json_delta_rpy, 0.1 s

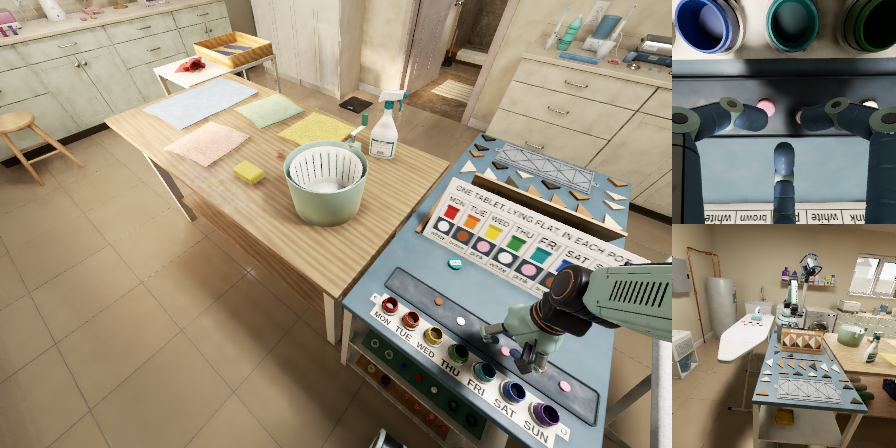R 393 49 48, -1 1 -100, 54 84 0, 29, tips 0 -23 133, 20 12 133, -19 11 132. Base. Camera 38 255 665, 51 38 -77, 60 -80 0

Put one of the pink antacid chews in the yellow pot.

{"arm": {"position": {"x": 1.5, "y": -4.4, "z": -3.3}}}
